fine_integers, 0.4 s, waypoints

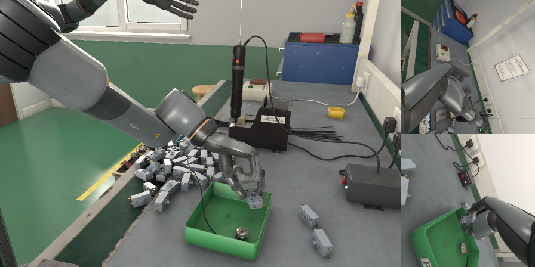R 457 -499 60, -4 -47 -88, 90 -40 17, 2, tips 18 42 123, 26 78 125, 6 44 75, -13 40 67. L 578 36 431, 39 -91 -18, -82 -42 39, 96, tips 17 13 122, 29 -106 123, 6 -107 125, -18 -107 121. Camera 112 -948 431, 43 81 -39, 88 -47 0
45692,-49859,5968,23088,14331,-4132,245,1833,4220,12255,2639,7835,12524,560,4394,7534,-1307,3996,6706,57809,3624,43088,17568,-6992,11161,9600,1685,1263,12196,2906,-10595,12350,560,-10687,12460,-1799,-10704,12098

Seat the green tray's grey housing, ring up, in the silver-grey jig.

45099,-49591,8015,23095,14331,-4142,0,1838,4601,12124,2560,7442,12496,560,4393,7523,-1290,3997,6695,57809,3648,43103,17565,-6991,11164,9600,1683,1263,12196,2906,-10595,12350,560,-10687,12460,-1799,-10704,12098
